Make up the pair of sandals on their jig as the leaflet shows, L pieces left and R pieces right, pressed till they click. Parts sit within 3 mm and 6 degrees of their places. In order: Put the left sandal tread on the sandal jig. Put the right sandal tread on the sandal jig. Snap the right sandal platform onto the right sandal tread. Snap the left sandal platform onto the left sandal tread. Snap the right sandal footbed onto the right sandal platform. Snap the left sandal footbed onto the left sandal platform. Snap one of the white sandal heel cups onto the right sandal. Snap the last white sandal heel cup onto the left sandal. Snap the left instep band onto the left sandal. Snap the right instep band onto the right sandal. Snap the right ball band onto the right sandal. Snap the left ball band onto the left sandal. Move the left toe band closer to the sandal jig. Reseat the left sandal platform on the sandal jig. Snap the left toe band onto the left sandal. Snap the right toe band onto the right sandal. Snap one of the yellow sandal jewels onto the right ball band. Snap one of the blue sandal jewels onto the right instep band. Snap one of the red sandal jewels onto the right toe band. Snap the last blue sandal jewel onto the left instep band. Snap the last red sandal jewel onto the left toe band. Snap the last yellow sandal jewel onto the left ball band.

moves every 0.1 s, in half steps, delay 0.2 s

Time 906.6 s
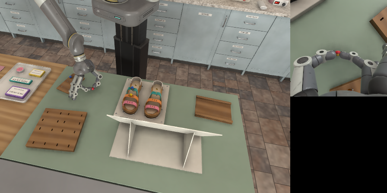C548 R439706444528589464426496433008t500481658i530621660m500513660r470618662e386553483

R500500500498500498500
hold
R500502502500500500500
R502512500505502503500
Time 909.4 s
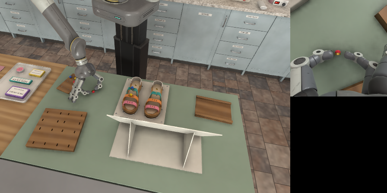C548 R439711444524591467424496435028t500473658i530624657m500524660r470623659e389556475

Rr500498502
Rr500506495
R502498500r500506494
R500480500r500506494
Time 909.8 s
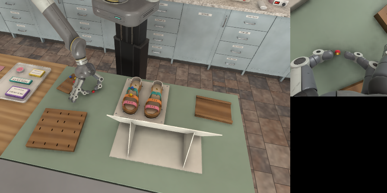C548 R439711444523591467425496435028t500473658i530624657m500524660r470621660e389555474

R500464500504500501500r500504496
R502462498511498508500r500504496
R503466496517498516500
R503476496520498521500r500503497
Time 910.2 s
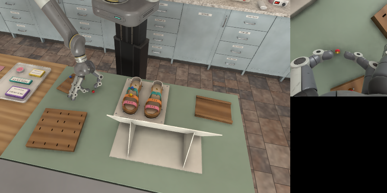C548 R439705444522593470425496434028t500473658i530624657m500524660r470623658e395547471

R502486498520498521500
R502492498519498518500r500503497
R503494496518498520500
R501496496518498520500
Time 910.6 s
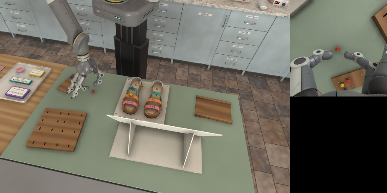C548 R439701444510598483426496433028t500473658i530624657m500524660r470623658e412537458

R503498496518498520500
R501498496518498520500
R501498496518498520500
R503500496518498520500
